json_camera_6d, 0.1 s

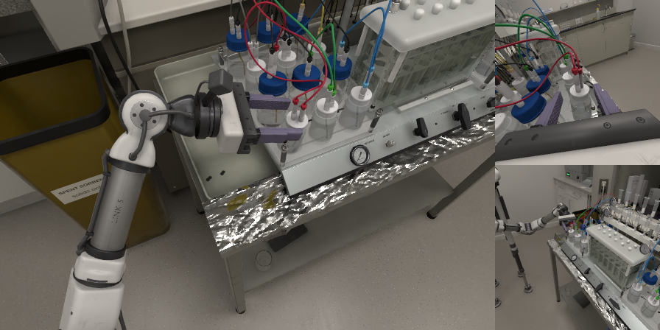R 66 -77 500, 95 -2 32, 21 82 -54, 58. Camera 1283, -1 -56 -83
{"arm": {"position": [0.066, -0.077, 0.500], "rotation": [0.251, -0.579, -0.776, 0.207, 0.815, -0.541], "gripper": 0.058}}

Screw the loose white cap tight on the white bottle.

{"arm": {"position": [0.035, -0.077, 0.488], "rotation": [0.250, -0.579, -0.776, 0.206, 0.815, -0.541], "gripper": 0.058}}
